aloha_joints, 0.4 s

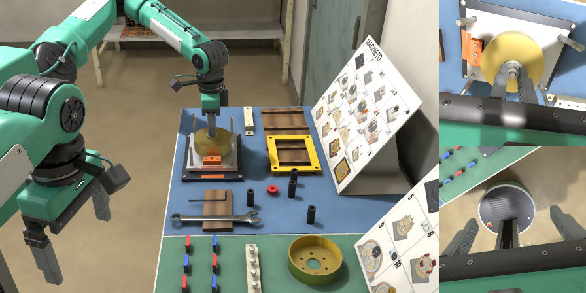R joints 109 40 -81 125 -66 99 -92, 403 -130 284, 0 0 -100, 0 -100 0, 110. L joints 34 101 -45 126 92 -76 -133, 373 490 87, -1 -1 -100, -32 95 0, 16. Torso joints 580. Base. Camera 730 -471 731, -27 78 -57, 95 31 -2
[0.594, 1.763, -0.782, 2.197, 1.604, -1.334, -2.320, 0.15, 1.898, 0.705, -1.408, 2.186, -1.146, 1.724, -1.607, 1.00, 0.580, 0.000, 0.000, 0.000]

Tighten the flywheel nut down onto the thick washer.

[0.610, 1.765, -0.791, 2.200, 1.602, -1.333, -1.973, 0.28, 1.899, 0.705, -1.407, 2.186, -1.144, 1.724, -1.606, 1.00, 0.579, 0.000, 0.000, 0.000]
